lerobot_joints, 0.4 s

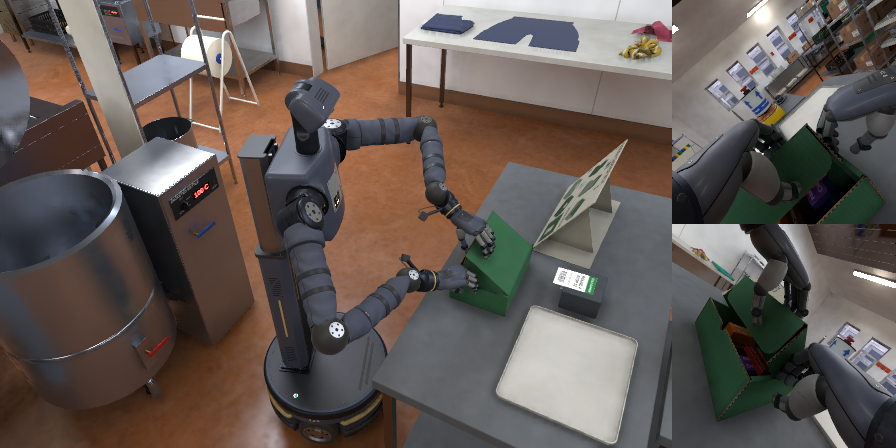R joints 39 59 -67 121 -3 -35 69, 530 -146 910, 47 23 -85, 77 37 52, 17, tips 15 31 124, 21 63 126, 4 63 125, -13 63 121, -27 65 110. L joints 84 26 -100 108 23 -48 75, 560 -58 975, 32 -23 -92, -75 54 -39, 54, tips 15 -12 125, 21 -82 125, 4 -80 125, -12 -78 122, -27 -80 109. Torso joints 703. Base. Camera 445 -1296 2104, -19 75 -63, 98 19 -8
{"right_j1.pos": 39.0, "right_j2.pos": 58.6, "right_j3.pos": -67.0, "right_j4.pos": 121.1, "right_j5.pos": -3.2, "right_j6.pos": -35.4, "right_j7.pos": 69.0, "right_grip.pos": 18, "right_thumb_x.pos": 14.8, "right_thumb_y.pos": 31.0, "right_thumb_z.pos": 124.1, "right_index_x.pos": 21.1, "right_index_y.pos": 63.3, "right_index_z.pos": 125.6, "right_middle_x.pos": 4.2, "right_middle_y.pos": 62.5, "right_middle_z.pos": 125.1, "right_ring_x.pos": -12.6, "right_ring_y.pos": 62.9, "right_ring_z.pos": 121.1, "right_little_x.pos": -27.3, "right_little_y.pos": 64.5, "right_little_z.pos": 109.6, "left_j1.pos": 84.3, "left_j2.pos": 26.3, "left_j3.pos": -99.8, "left_j4.pos": 107.6, "left_j5.pos": 23.0, "left_j6.pos": -47.9, "left_j7.pos": 75.3, "left_grip.pos": 56, "left_thumb_x.pos": 14.8, "left_thumb_y.pos": -12.1, "left_thumb_z.pos": 124.5, "left_index_x.pos": 21.3, "left_index_y.pos": -82.0, "left_index_z.pos": 125.1, "left_middle_x.pos": 4.0, "left_middle_y.pos": -80.4, "left_middle_z.pos": 125.0, "left_ring_x.pos": -12.0, "left_ring_y.pos": -78.1, "left_ring_z.pos": 121.6, "left_little_x.pos": -27.4, "left_little_y.pos": -79.7, "left_little_z.pos": 109.2, "t1.pos": 703.3, "forward.pos": 0.0, "left.pos": 0.0, "turn_left.pos": 0.0}

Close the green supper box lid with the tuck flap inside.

{"right_j1.pos": 39.3, "right_j2.pos": 57.9, "right_j3.pos": -68.0, "right_j4.pos": 119.8, "right_j5.pos": -2.3, "right_j6.pos": -35.6, "right_j7.pos": 68.1, "right_grip.pos": 2, "right_thumb_x.pos": 14.8, "right_thumb_y.pos": 31.1, "right_thumb_z.pos": 124.1, "right_index_x.pos": 21.1, "right_index_y.pos": 55.7, "right_index_z.pos": 124.1, "right_middle_x.pos": 3.9, "right_middle_y.pos": 63.3, "right_middle_z.pos": 124.7, "right_ring_x.pos": -12.9, "right_ring_y.pos": 62.1, "right_ring_z.pos": 121.2, "right_little_x.pos": -27.3, "right_little_y.pos": 64.5, "right_little_z.pos": 109.6, "left_j1.pos": 74.8, "left_j2.pos": 28.8, "left_j3.pos": -97.4, "left_j4.pos": 108.9, "left_j5.pos": 5.5, "left_j6.pos": -46.5, "left_j7.pos": 81.0, "left_grip.pos": 54, "left_thumb_x.pos": 15.9, "left_thumb_y.pos": -12.9, "left_thumb_z.pos": 124.3, "left_index_x.pos": 20.8, "left_index_y.pos": -81.2, "left_index_z.pos": 125.0, "left_middle_x.pos": 4.0, "left_middle_y.pos": -80.0, "left_middle_z.pos": 125.0, "left_ring_x.pos": -12.0, "left_ring_y.pos": -77.8, "left_ring_z.pos": 121.5, "left_little_x.pos": -27.4, "left_little_y.pos": -79.4, "left_little_z.pos": 109.2, "t1.pos": 702.6, "forward.pos": 0.0, "left.pos": 0.0, "turn_left.pos": 0.0}
